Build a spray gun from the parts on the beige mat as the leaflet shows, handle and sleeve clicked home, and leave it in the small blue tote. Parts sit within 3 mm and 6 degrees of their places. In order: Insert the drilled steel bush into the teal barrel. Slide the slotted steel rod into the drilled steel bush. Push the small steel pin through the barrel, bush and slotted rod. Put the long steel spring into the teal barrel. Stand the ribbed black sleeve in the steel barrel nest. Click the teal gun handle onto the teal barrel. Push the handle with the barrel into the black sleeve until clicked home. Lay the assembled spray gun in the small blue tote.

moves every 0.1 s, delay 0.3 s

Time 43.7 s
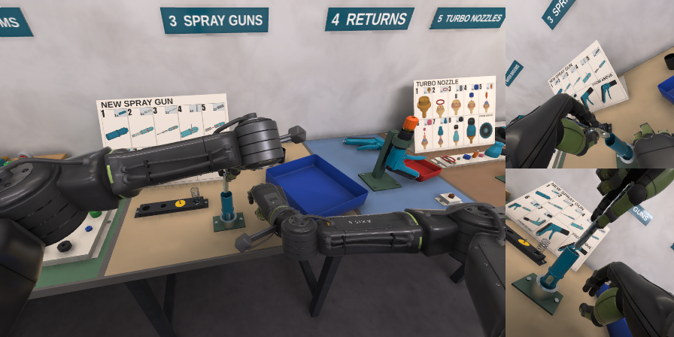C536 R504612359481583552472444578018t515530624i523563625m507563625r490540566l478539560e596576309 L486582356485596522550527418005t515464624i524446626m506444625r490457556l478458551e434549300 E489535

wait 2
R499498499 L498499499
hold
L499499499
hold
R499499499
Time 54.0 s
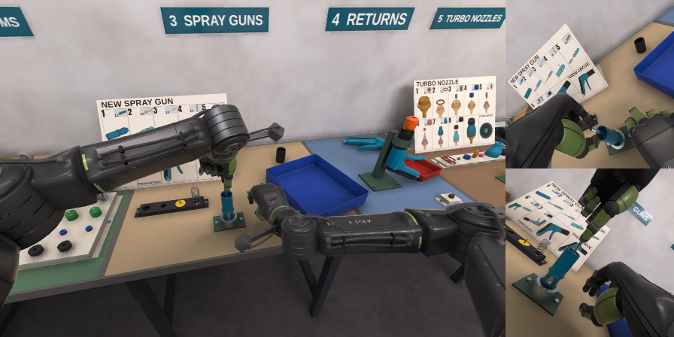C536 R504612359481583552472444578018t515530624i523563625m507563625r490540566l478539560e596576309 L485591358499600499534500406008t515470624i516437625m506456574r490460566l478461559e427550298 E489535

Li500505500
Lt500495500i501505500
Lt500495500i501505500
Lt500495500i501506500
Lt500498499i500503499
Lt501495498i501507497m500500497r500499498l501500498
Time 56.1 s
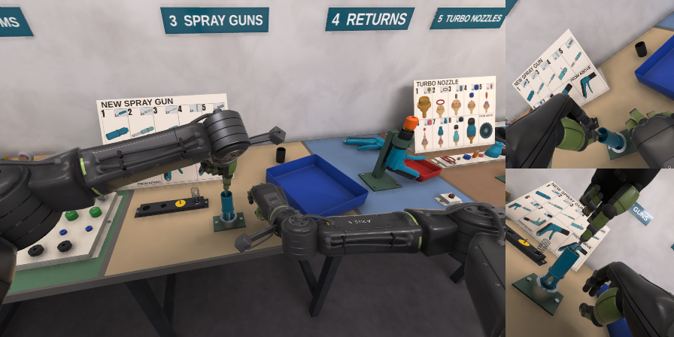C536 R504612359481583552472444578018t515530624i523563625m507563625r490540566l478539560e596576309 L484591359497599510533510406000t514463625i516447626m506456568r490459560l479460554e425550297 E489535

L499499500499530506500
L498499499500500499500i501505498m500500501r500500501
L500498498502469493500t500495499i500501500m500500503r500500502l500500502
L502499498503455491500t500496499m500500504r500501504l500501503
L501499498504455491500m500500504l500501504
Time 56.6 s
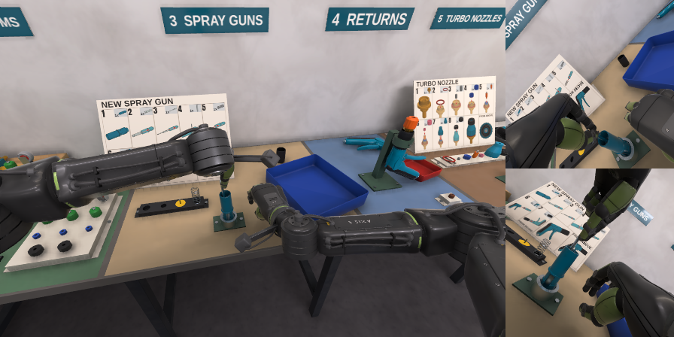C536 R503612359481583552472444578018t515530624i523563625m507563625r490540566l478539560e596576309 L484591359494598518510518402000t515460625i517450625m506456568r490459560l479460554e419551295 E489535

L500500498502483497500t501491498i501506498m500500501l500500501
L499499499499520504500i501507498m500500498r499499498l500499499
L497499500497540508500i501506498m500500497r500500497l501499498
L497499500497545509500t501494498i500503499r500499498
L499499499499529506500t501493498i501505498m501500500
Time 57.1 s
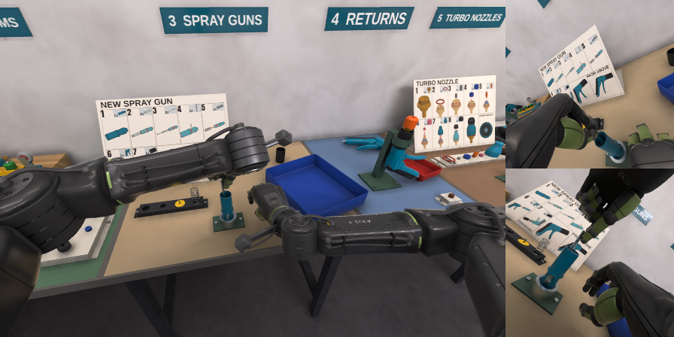C536 R502613356481583552472444578018t515530624i523563625m507563625r490540566l478539560e594577306 L483592357494598518545519413000t514459625i517449625m506456571r490460563l478460557e426554296 E489535

L500500498501494499500i501506498m500500501
L501500498502472494500t501493498i501508498m500500499
L502499499502477495500t501492498r500500499l500500499
Lt501494498i501507498m500500498
Lt501495498i500504499m500499500
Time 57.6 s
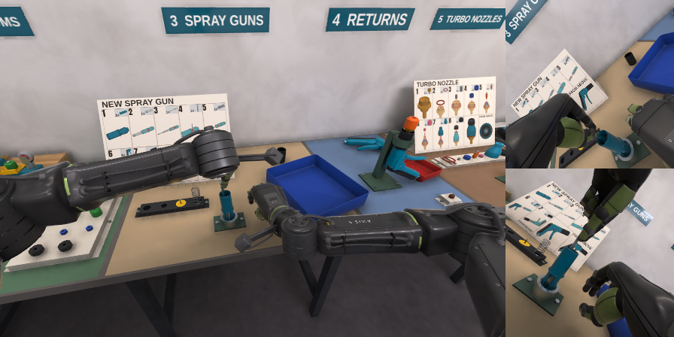C536 R504612359481583552472444578018t515530624i523563625m507563625r490540566l478539560e597576309 L484591359494598518526519405000t514458625i516447626m506456570r490459562l479460556e423554297 E489535

Lt501495498i500502499m500500502r500500502l500501501
L499499498498500499500t502493498i501505499l500501502
L499499498493498498500
L499499498489496496500m500500501e507497502
L499499499488495495500t501492498i501507498m500500499r500500499l500499499
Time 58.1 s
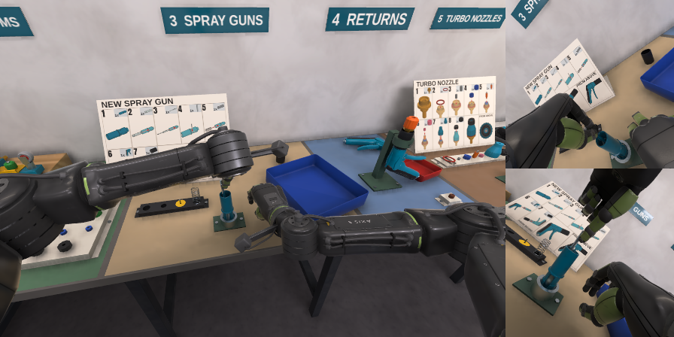C536 R504612359481583552472444578018t515530624i523563625m507563625r490540566l478539560e596576309 L484591359494598518533518408000t514460625i517449625m506456570r490459562l479461556e425554298 E489535

L498499499489495496500t501493498i501507498m500500499
Lt501498499i500502499m500500501r499500500l501500500
L499499498t501505500i499495500m500500503r500500502l501501502
L499498498500500500500t501509500i499491500m500500504r500500502l500501503
Lt501507499i499490500m500500503r500500502l500500502
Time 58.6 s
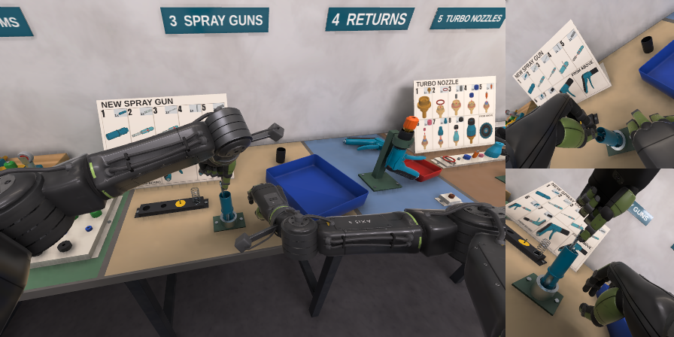C536 R504612359481583552472444578018t515530624i523563625m507563625r490540566l478539560e596576309 L484592358500600500541500409000t514459625i517448626m506456570r490459562l479460556e428554299 E489535

Lr500500502l500500502
hold
Lt500501500r500501501
hold
hold
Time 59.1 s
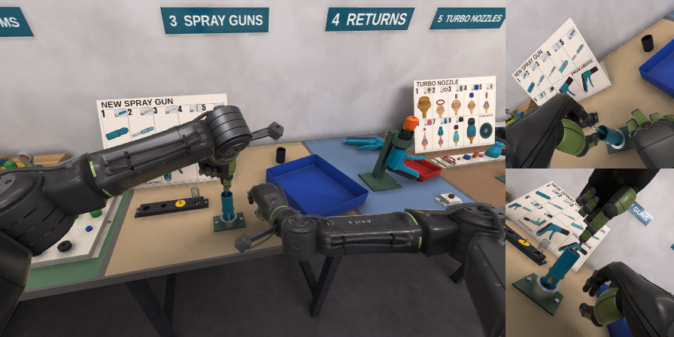C536 R504612359481583552472444578018t515530624i523563625m507563625r490540566l478539560e596576309 L484591358500600499541499409004t515467624i516440625m506456574r490459565l479461560e428553299 E489535

L499490499500502500500
L499480499500504500500
L499476498500505500500
L500478498500505500500
L500485499
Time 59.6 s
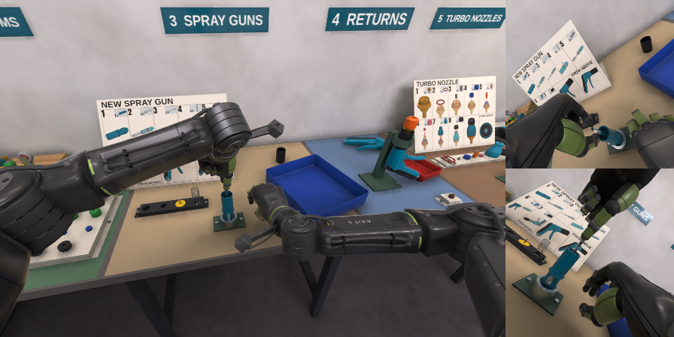C536 R504612359481583552472444578018t515530624i523563625m507563625r490540566l478539560e596576309 L484588358500600499538500408005t515468624i516439625m506456574r490460566l479461560e428552298 E489535

hold
hold
hold
L499502498t500501500i499498500
L499505498
L499509499e497502499
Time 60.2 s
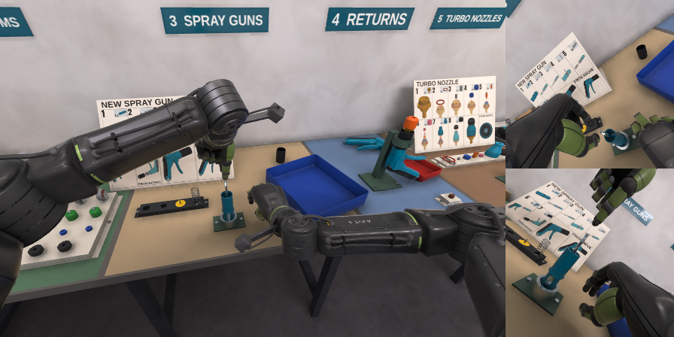C536 R504612359481583552472444578018t515530624i523563625m507563625r490540566l478539560e596576309 L484582358500600499534500406005t515468624i516439625m506456574r490460566l479461560e428549298 E489535

L499512499t500501500i500499500
L499514498
L499514499
L499510499
L499506499
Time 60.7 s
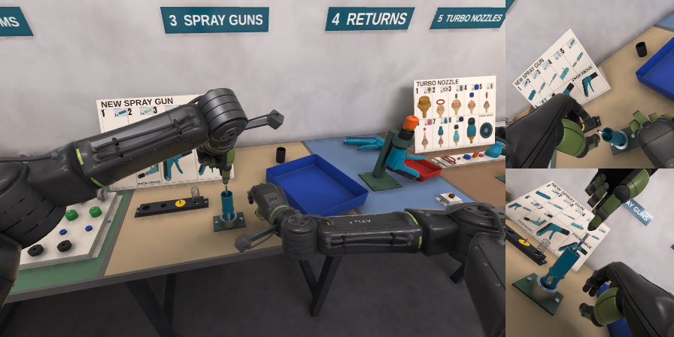C536 R504612359481583552472444578018t515530624i523563625m507563625r490540566l478539560e596576309 L484586358500600499534499406007t515469624i515438625m506456574r490460566l479461560e427551298 E489536

hold
hold
hold
Lt500495500i500505500
hold
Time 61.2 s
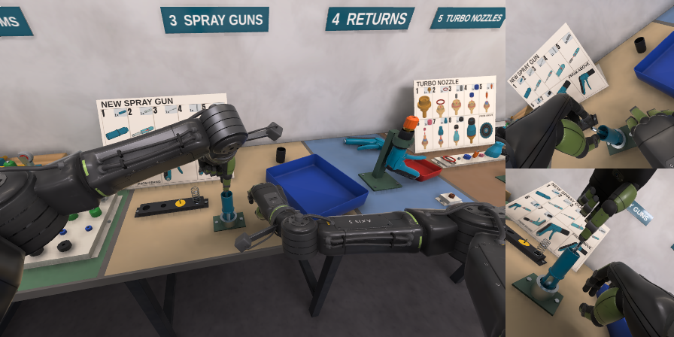C536 R504612359481583552472444578018t515530624i523563625m507563625r490540566l478539560e596576309 L484591358500600499534499406007t515469624i515438625m506456574r490460566l479461560e426553298 E489535

Li501505500
Lt500496500i501505500
Lt500496500i501505500
Lt500496500i501505500
Lt500499499i500502499
Lt500496498i500505498m500500498r500499498l500500498
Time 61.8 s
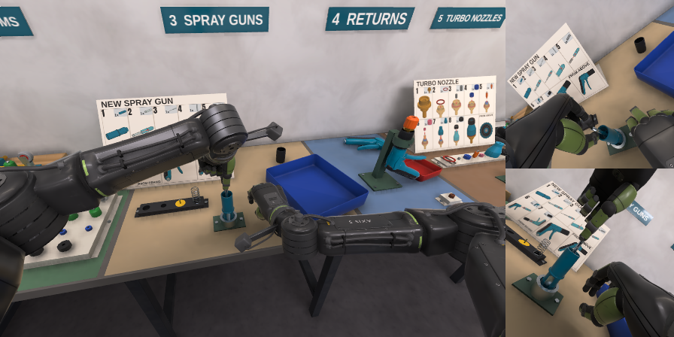C536 R504612359481583552472444578018t515530624i523563625m507563625r490540566l478539560e596576309 L484591358500600499534499406000t515464624i516444626m506456574r490460566l479461560e426553298 E489535

Lt500496499i500505499m500500497r500500497
Lm500500497r500500497l501500497
Lm500500497r500500497
Lt501496499m500500497l500499498
Li501504499r500499498
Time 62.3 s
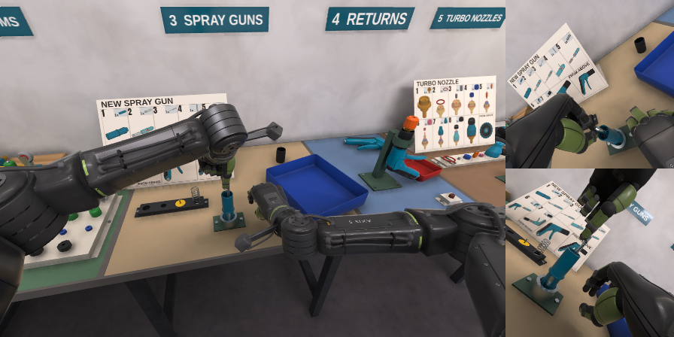C536 R504612359481583552472444578018t515530624i523563625m507563625r490540566l478539560e596576309 L484591358500600499534499406000t515460624i517448626m506456572r490460564l478461558e426553298 E489535

Lt500496499i500503499m500500499r500499500
Lt500501500i500497500m500500502r500500502l500500501
Lt500506500i499491500m500500505r500501504l501501503
Lt500507500i499489500m500500505r500501504
Ll500501502
Li499495500l500500501
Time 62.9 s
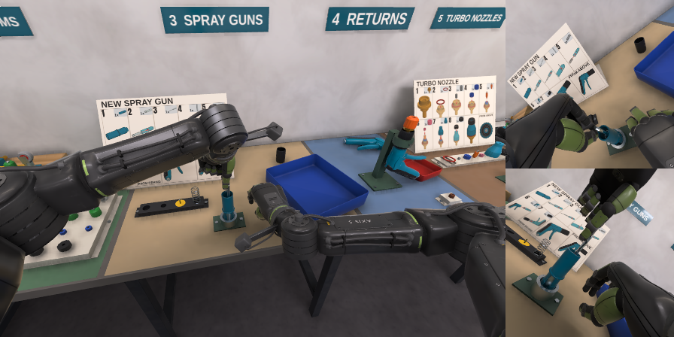C536 R504612359481583552472444578018t515530624i523563625m507563625r490540566l478539560e596576309 L484591358500600499534499406000t515462624i517447626m506457571r490460563l479460557e426553298 E489535

Ll500500501
hold
hold
hold
L500499499
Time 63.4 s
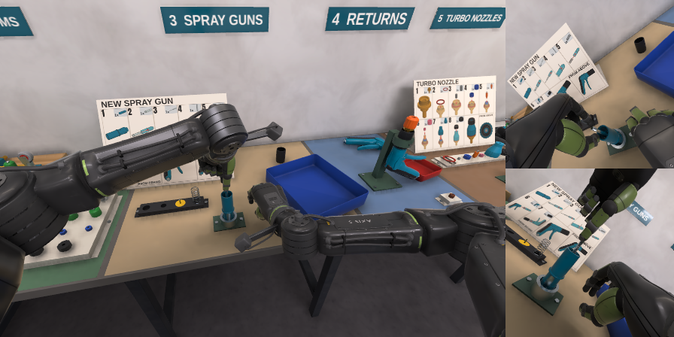C536 R504612359481583552472444578018t515530624i523563625m507563625r490540566l478539560e596576309 L484591358500600499534499406005t515468624i515438626m506456574r490460566l479461559e426553298 E489535

L501499499
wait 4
L500499499
hold
hold
hold
Lt500495500i501505500
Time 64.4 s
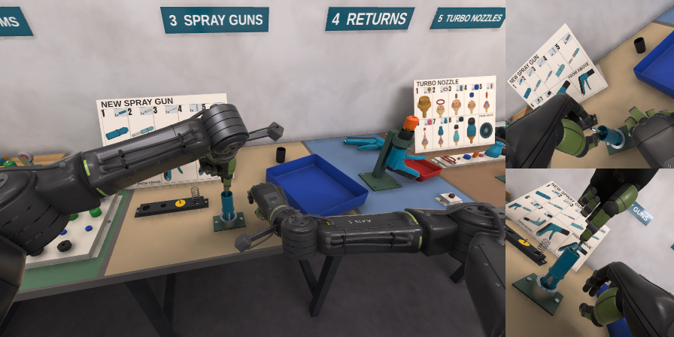C536 R504612359481583552472444578018t515530624i523563625m507563625r490540566l478539560e596576309 L484591358500600499534499406005t515468624i515438626m506456574r490460566l479461559e427553298 E489535

hold
Li501506500
Lt500496500i500506500
Lt500496500i500506500
Lt500498499i500504498
Lt501495498i501506497m500500497r500499498l500499498
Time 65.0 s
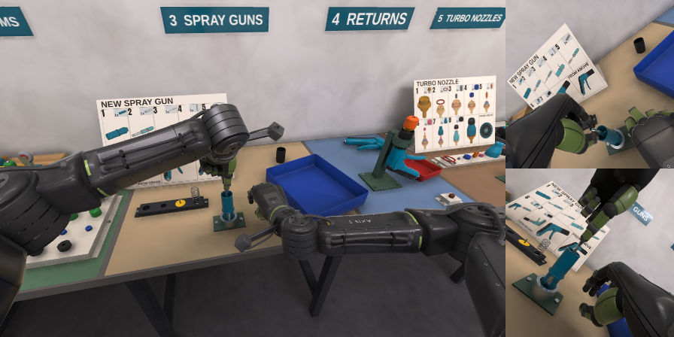C536 R504612359481583552472444578018t515530624i523563625m507563625r490540566l478539560e596576309 L485591358500600499534499406000t515463624i516444626m506456574r490460566l479461559e427553298 E489535

Lt501494497i501504497r500500497l501500497
Lt501493498i501502498m500500497l501500497
Lt501493498m500500497r500500497l500500498
Lm500500497r500500497l500500498
hold
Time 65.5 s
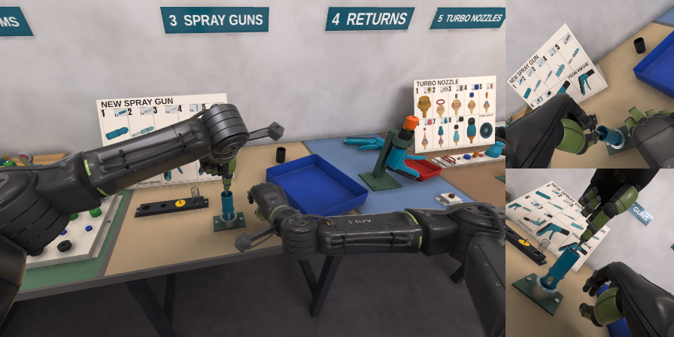C536 R504612359481583552472444578018t515530624i523563625m507563625r490540566l478539560e596576309 L484591358500600499534499406000t515463624i516446626m506456571r491460563l479461557e427553298 E489535

Lt500496499i500506498m500500497r499499498l500499498
L499499499503501500500
L499499499508501502500
L499499498512500504500
L499499498513500504500
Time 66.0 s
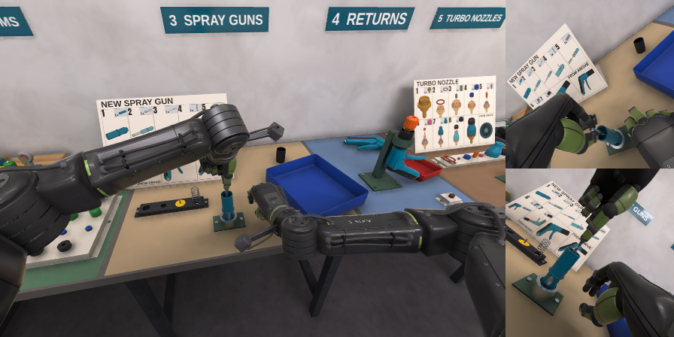C536 R504612359481583552472444578018t515530624i523563625m507563625r490540566l478539560e596576309 L484591358500600501534501406000t515463624i516445625m507456567r490459560l478460554e426553298 E489535

L499500499509510505500
L499501500503528507500
L498500500499530506500
L498500499500500499500
L500500498502469493500
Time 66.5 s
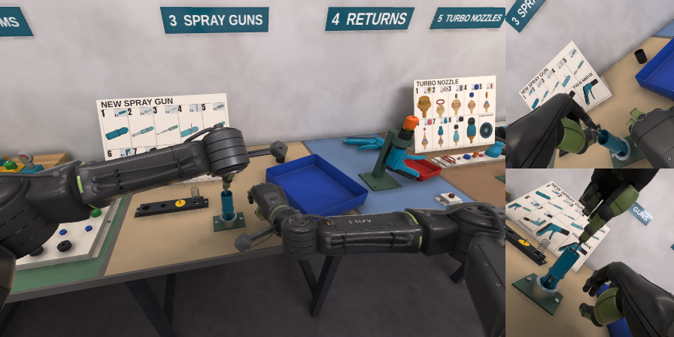C536 R504612359481583552472444578018t515530624i523563625m507563625r490540566l478539560e596576309 L484591359493598518514519403000t515463624i516445625m507456566r490459559l478460554e421554296 E489535

L502500498503455491500
L501499498503455491500
L500500498501483497500
L499500499499520505500t503495499i501504499r500499499
L496499500498540508500
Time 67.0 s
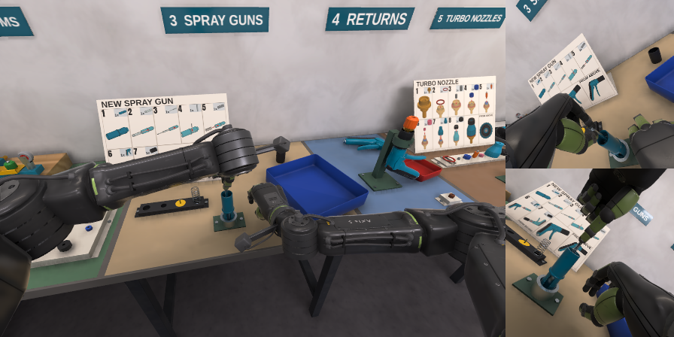C536 R504612359481583552472444578018t515530624i523563625m507563625r490540566l478539560e596576309 L484591359495598518556518419000t514463624i516445625m507456566r490459559l478460554e431556299 E489535

L497499499497546509500
L500499499498529506500
L501499499501494498500t499496498i500506498
L501500499502472494500
L501500498502478495500
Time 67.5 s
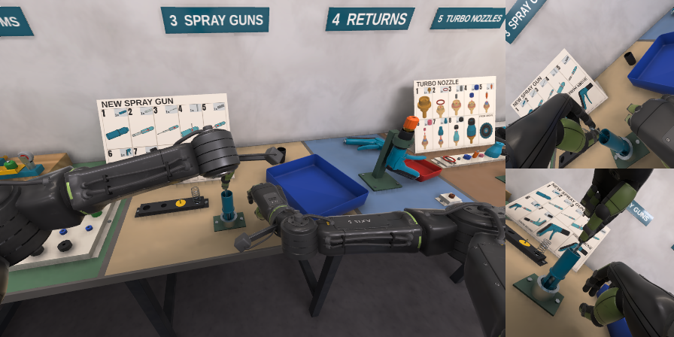C536 R503612359481583552472444578018t515530624i523563625m507563625r490540566l478539560e596576309 L484591359493598518505518402000t517462624i517444626m507456566r490458559l478460554e419556296 E489535

L500499499501491498500
L498499499500498500500
hold
hold
L500500499
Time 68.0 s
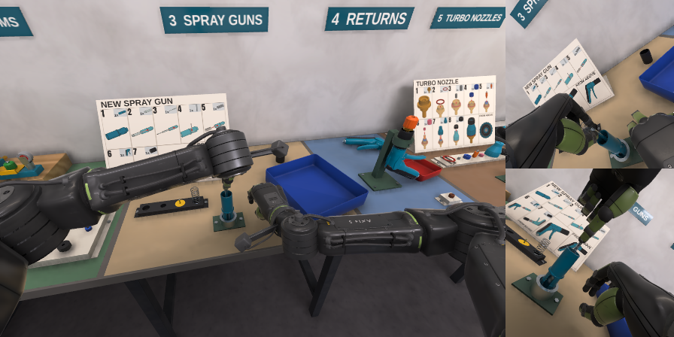C536 R503612359481583552472444578018t515530624i523563625m507563625r490540566l478539560e596576309 L484591359494598518533519408000t515463624i516445625m507456566r490458559l478460554e425557298 E489535

L500500499498500499500
L499500498491500497500
L499500498485500495500
L499499498482500494500
L499499498484506495500
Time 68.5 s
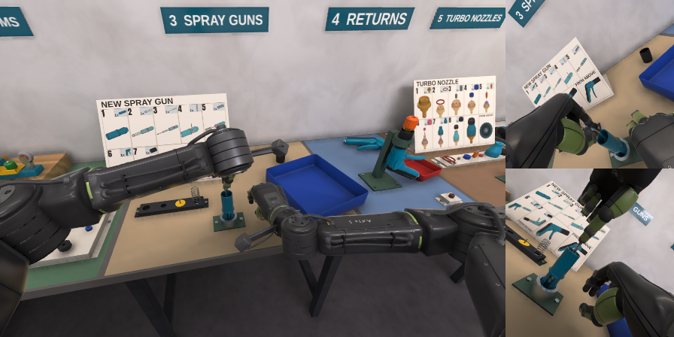C536 R504612359481583552472444578018t515530624i523563625m507563625r490540566l478539560e596576309 L484591359496599513533513407000t515463623i516445625m507456566r490458559l478460554e426557298 E489535

L500499498491523496500
L499499499498535497500
L498499499501511499500
L499499499500475502500
L502499498499456503500
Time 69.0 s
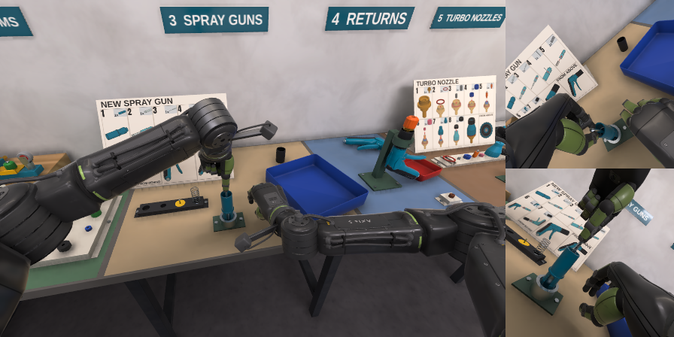C536 R503612359481583552472444578018t515530624i523563625m507563625r490540566l478539560e596576309 L484591357502600491505491401000t515463624i516445625m507456566r490458559l478460554e422559297 E489535

L501499498500452504500
R500499499
L499500499501509500500
L497500500501537497500
L497500499501547496500
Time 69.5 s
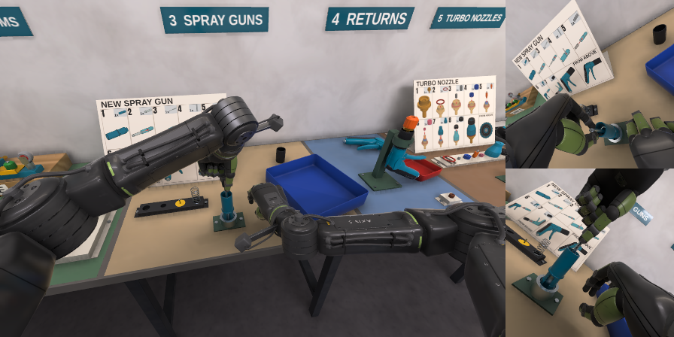C536 R504612359481583552472444578018t515530624i523563625m507563625r490540566l478539560e596576309 L485591357503600492558492419000t515464624i516446625m507456566r490458559l478460554e436557300 E489535

L499500499501539497500
L500499499500504500500
L501499498499473502500
L502499498500473502500
hold
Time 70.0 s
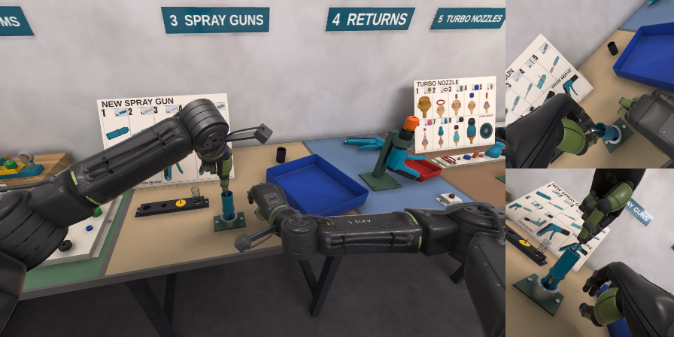C536 R504612359481583552472444578018t515530624i523563625m507563625r490540566l478539560e597576309 L484592358502600492510491401000t515464624i516446625m507456566r490458559l478460554e424560297 E489535

hold
hold
L499499499501500500500
L499499499507499502500
L499499500513499504500
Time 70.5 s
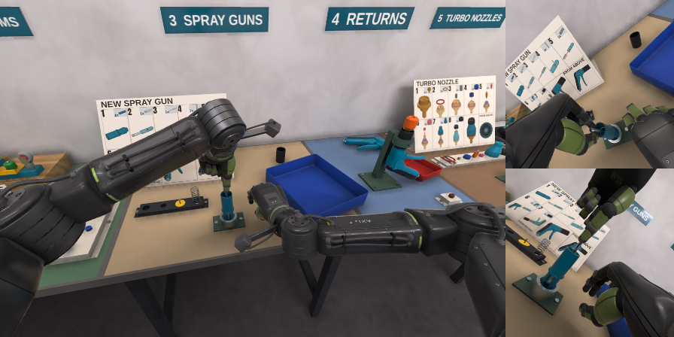C536 R503612359481583552472444578018t515530624i523563625m507563625r490540566l478539560e596576309 L484592357502600492533491406000t515464624i516446625m507456566r490458559l478460554e429559299 E489535

L499499500517499506500
L498500500517502506500
L499500500510517506500
L499500500502534507500
L498500499500520504500
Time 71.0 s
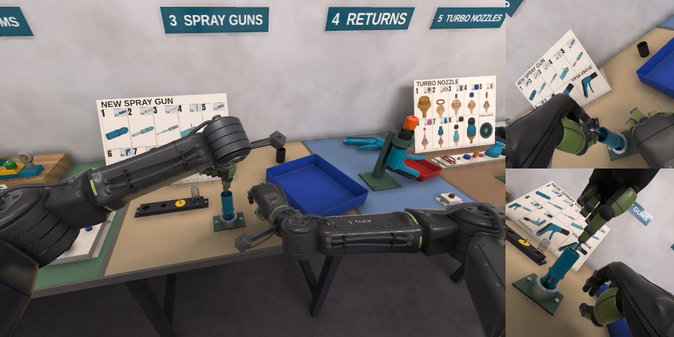C536 R504612359481583552472444578018t515530624i523563625m507563625r490540566l478539560e596576309 L484592359495599514533515407000t515463624i516445625m507456566r490458559l478460554e426560298 E489535

L499499498501486497500
L502499498502461492500t501496500i500503499
L502500499503453491500t502495499i501504498
L500500498503464493500
L499499498500499500500i501505499
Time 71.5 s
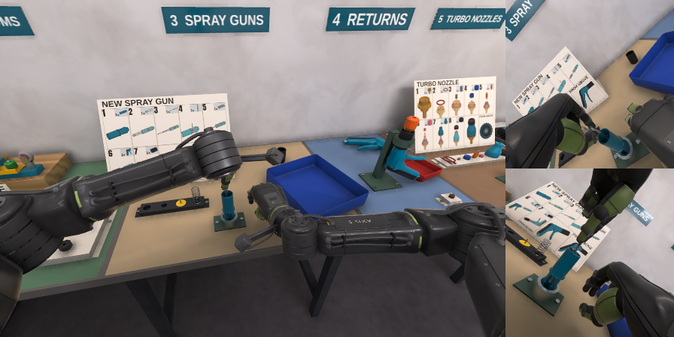C536 R504612359481583552472444578018t515530624i523563625m507563625r490540566l478539560e597576309 L484592359494598518532519407000t515463624i516445625m507456566r490458559l478460554e426562298 E489535

L497499499498530506500t499498500i500503500
L497499500497543508500t499500501i500500501m500500508r500501507l501501506
L499499500497543508500t499499501i500501501
L500499499499516503500t500497501r500501506
L500499498502480496500t500499500i500501500
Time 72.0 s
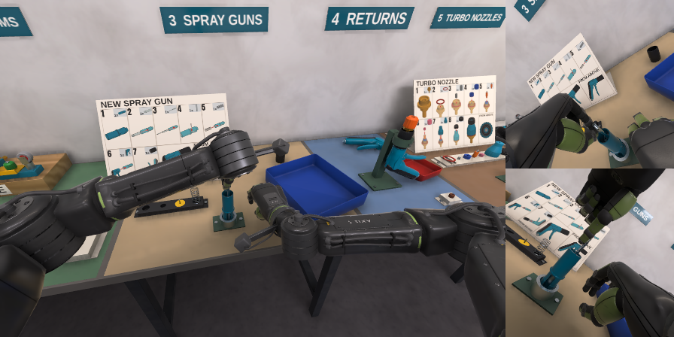C536 R502613356481583552472444578018t515530624i523563625m507563625r490540566l478539560e594577306 L482593356494598518524519405000t515460624i517448625m507457568r490459560l479460555e422564295 E489535

L502499498502471494500t501494498i501507498m500500499r500500499l500500499
L501499499502484497500t500493497i501508497m500500497r500500497l500500497
L499499499500507501500
L498499499499511502500m500500497r500500497l501500497
Lm500500497r500500497
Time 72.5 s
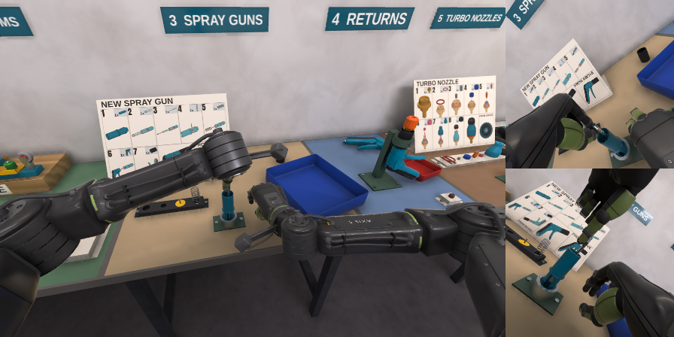C536 R504612359481583552472444578018t515530624i523563625m507563625r490540566l478539560e596576309 L484592359494598518533519408000t515460624i517449626m507456573r490460565l479461558e427564298 E489535

Lm500500497l500499498
Lm500500497r500499498l500499498
Lt501495499i501505499
Lt501496499
Lt501498499i501503499m500500501l500500501
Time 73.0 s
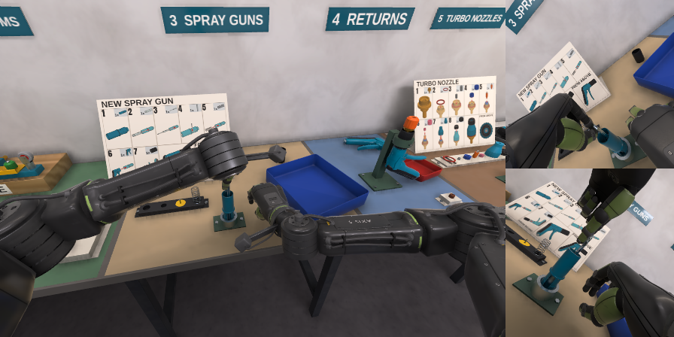C536 R504612359481583552472444578018t515530624i523563625m507563625r490540566l478539560e597576309 L484592359494598518524519405000t515459624i517449625m507456568r490460561l479460555e424564297 E489535

Lt500503499i499497500m500500504r500500502
Lt500508500i499490500m500500506r500502503l500500503
Lt500509500i499489500m500500506r500502504l500500503
hold
Li499496500r500500502l500500502
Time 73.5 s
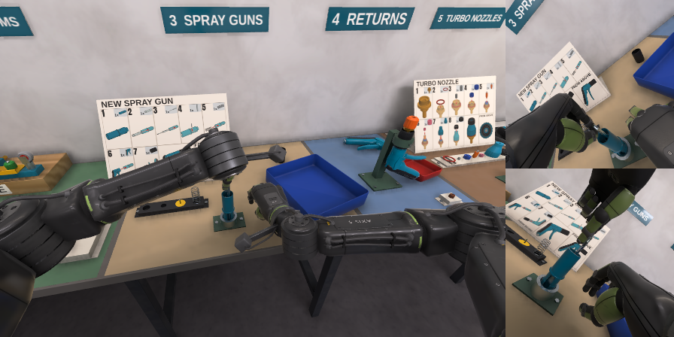C536 R504612359481583552472444578018t515530624i523563625m507563625r490540566l478539560e596576309 L484592359494598518524519405000t515463624i516445626m507456571r490460562l478460555e424564297 E489535

Lt500501500
Lr500499501
Lr500499501l501501501
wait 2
L500498498498499499500
L500497498495497498500
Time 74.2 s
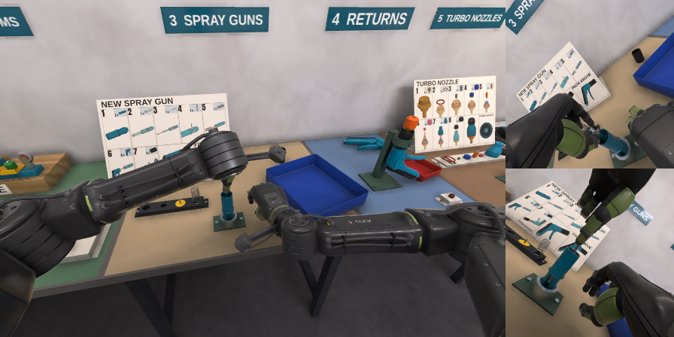C536 R504612359481583552472444578018t515530624i523563625m507563625r490540566l478539560e596576309 L484592359494598518524519405007t515469624i515437625m507456574r490460566l479461559e424564297 E489535

L500496499492495496500t500499500
L500496499490494495500
L501496499491495496500e509492503
L500497498493497498500e505489502
L499498498496498499500
hold
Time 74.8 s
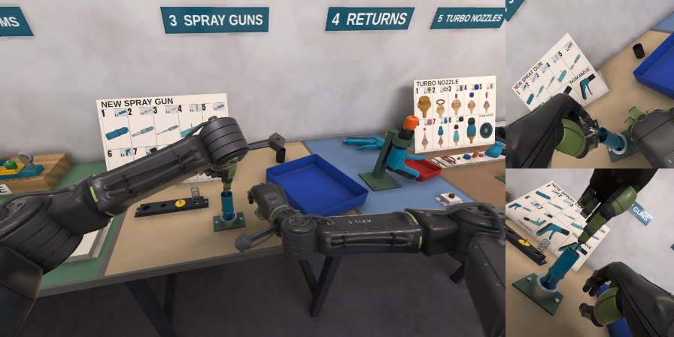C536 R504612359481583552472444578018t515530624i523563625m507563625r490540566l478539560e596576309 L485591358499600505532505405007t515469624i515437625m507456574r490460566l479461559e428562299 E489535

hold
hold
L499499500
hold
L499499500
hold
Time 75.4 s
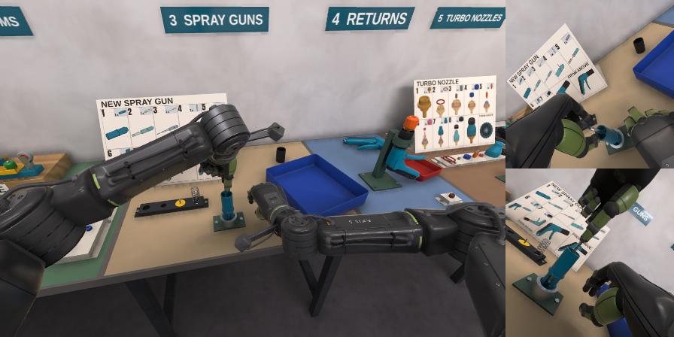C536 R504612359481583552472444578018t515530624i523563625m507563625r490540566l478539560e596576309 L485591358500600500534500406007t515469624i515437625m507456574r490460566l479461559e429560299 E489535

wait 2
Lt500496500i500504500
hold
Li501505500
Lt500497500i501505500
Lt500497500i501505500
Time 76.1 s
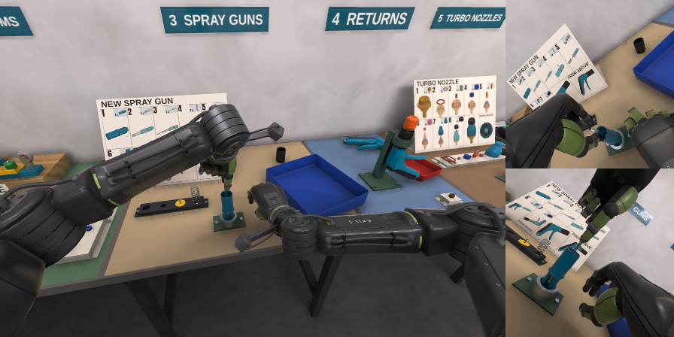C536 R504612359481583552472444578018t515530624i523563625m507563625r490540566l478539560e596576309 L485591358500600500534500406003t515466624i515440626m507456574r490460566l479461559e429560299 E489535

Lt500497500i500506500
Lt500501500i500503500
Lt501496499i501506498m500500498r500500499l500500499
Lt501494498i501506497m500500497r500500497l500500497
Lt501489497i501505498m500500497
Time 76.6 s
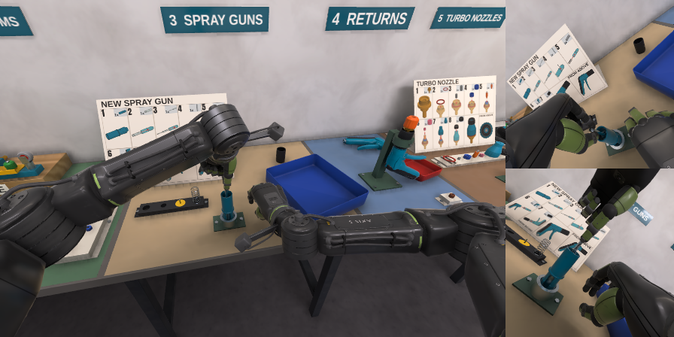C536 R504612359481583552472444578018t515530624i523563625m507563625r490540566l478539560e596576309 L485591358500600500534500406000t515464624i516445627m507456574r490460566l479461559e429560299 E489535

Lt501490498m500500497r500500497
Lm500500497r500500497l500500498
Lm500500497l500499498
Lt500495499i500502500m500500499r500500499l500500499
L499499499t500500499i500499500m500500502r500500502l500500501
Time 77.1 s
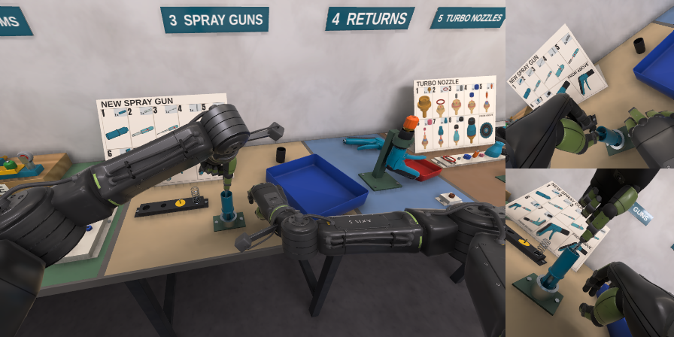C536 R504612359481583552472444578018t515530624i523563625m507563625r490540566l478539560e596576309 L485591358500600500534500406000t515465625i517449626m507456570r490460562l479461556e429560299 E489535

Lt500502500i500498501r500500502
Lt500505500i499497501
Lt500509500i498489500m500500501r500500501l500500501
Lt501506499i499491499m500500502r500500502l500500502
Lt501499500i500495499m500500503l501501502
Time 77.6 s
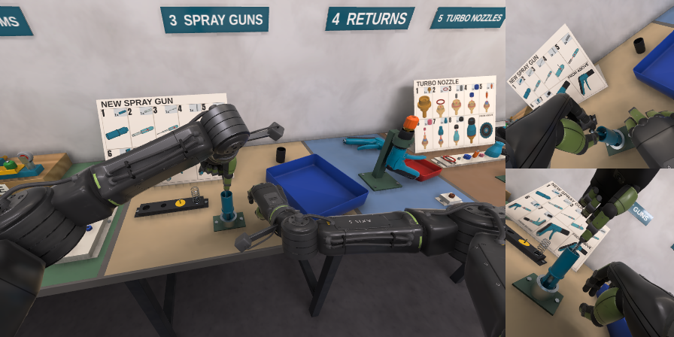C536 R504612359481583552472444578018t515530624i523563625m507563625r490540566l478539560e596576309 L485591359500600500534500406001t514467625i516445627m507456571r491460562l478460556e429560299 E489535

Lt500496500r500500502l500500502
Lt500496500
Lr499500501l500500501
hold
hold
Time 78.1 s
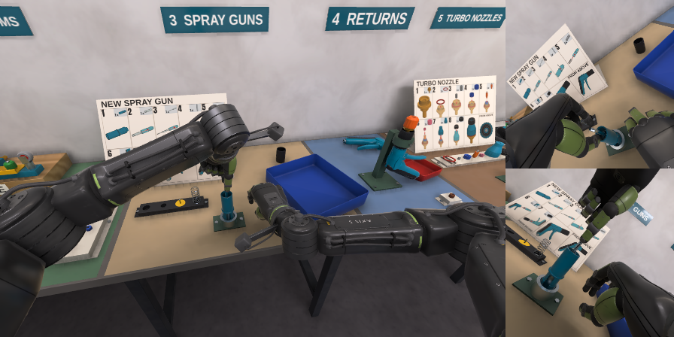C536 R504612359481583552472444578018t515530624i523563625m507563625r490540566l478539560e596576309 L485591359500600500534500406006t515468625i516438626m507456574r490460565l478461559e429560299 E489535

L499499498
L499499497r500499501
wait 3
Lt500495500i500506500
hold
Lt500495500i501507500
Lt500495500i501507499
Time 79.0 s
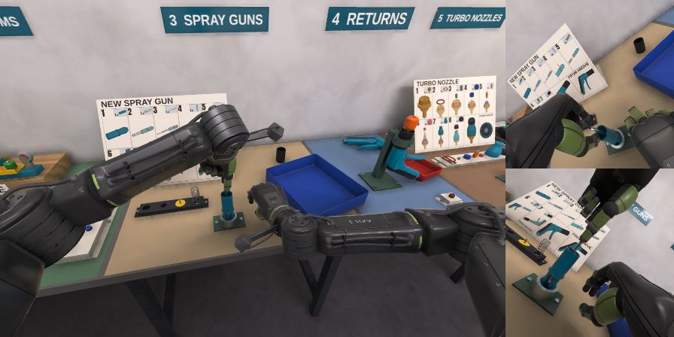C536 R504612359481583552472444578018t515530624i523563625m507563625r490540566l478539560e596576309 L484591358500600500534500406006t515468624i516438626m507456574r490460566l478461559e428560299 E489535

Lt500495500i501506499
Lt500496498i501505498r500500499
L499499499t501494497i501507497m500500497r500500497l500500498
Ll501500497
Li501506498m500500497r500500497
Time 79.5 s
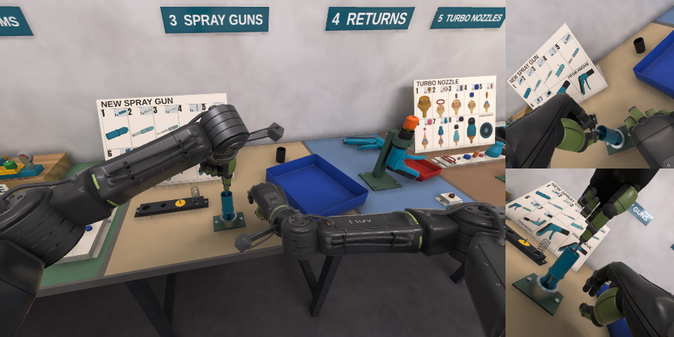C536 R504612359481583552472444578018t515530624i523563625m507563625r490540566l478539560e596576309 L484591358500600500534500406000t515463625i516445626m507456574r490460566l478461559e428560299 E489535

Lm500500497r500500497l501499498
hold
Lm500500497r500499497l500499498
hold
Lt501491497i501509497m500500497r500499498l500500498
